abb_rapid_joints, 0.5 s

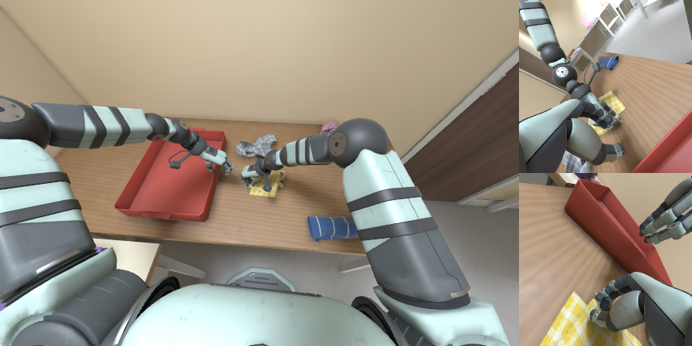R joints 109 -12 20 80 -15 -12 -55, 500 78 14, -1 -3 -100, 24 97 -3, 11, tips 13 26 104, 20 52 106, 5 48 105, -8 34 55. L joints 128 37 25 100 7 -39 -104, 478 183 120, 0 0 -100, -2 100 0, 35, tips 13 -16 104, 20 -63 105, 6 -63 105, -8 -34 55. Torso joints 716. Base. Head 5 55. Camera 126 8 638, 57 5 -82, 9 -100 0
T_ROB_R: MoveAbsJ [109.5,-11.6,20.2,79.6,-15.4,-11.5,-55.4], vmax, fine, tool0;
T_ROB_R: g_MoveTo 11.3;
T_ROB_R: Set_thumb [13.1,26.0,104.3];
T_ROB_R: Set_index [19.8,52.0,106.0];
T_ROB_R: Set_middle [5.4,47.8,105.3];
T_ROB_R: Set_ring [-8.2,33.8,55.3];
T_ROB_L: MoveAbsJ [128.3,37.3,24.5,99.7,7.0,-39.1,-103.9], vmax, fine, tool0;
T_ROB_L: g_MoveTo 34.6;
T_ROB_L: Set_thumb [12.5,-15.7,104.4];
T_ROB_L: Set_index [19.8,-62.5,105.2];
T_ROB_L: Set_middle [5.5,-63.2,105.2];
T_ROB_L: Set_ring [-8.1,-33.7,55.3];
Set_torso [716.3];
Set_base [0.0,0.0,0.0];
Set_head [5.0,55.0];

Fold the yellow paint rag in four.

T_ROB_R: MoveAbsJ [109.6,-11.0,19.6,80.7,-15.7,-11.1,-56.0], vmax, fine, tool0;
T_ROB_R: g_MoveTo 0.0;
T_ROB_R: Set_thumb [12.8,33.4,104.8];
T_ROB_R: Set_index [20.2,41.3,105.2];
T_ROB_R: Set_middle [5.5,38.2,105.2];
T_ROB_R: Set_ring [-8.2,33.8,55.0];
T_ROB_L: MoveAbsJ [128.2,37.2,24.6,99.6,7.0,-39.1,-103.9], vmax, fine, tool0;
T_ROB_L: g_MoveTo 34.9;
T_ROB_L: Set_thumb [12.1,-15.4,104.4];
T_ROB_L: Set_index [19.9,-62.3,105.2];
T_ROB_L: Set_middle [5.5,-63.4,105.4];
T_ROB_L: Set_ring [-8.2,-33.6,55.0];
Set_base [0.0,-0.1,0.0];
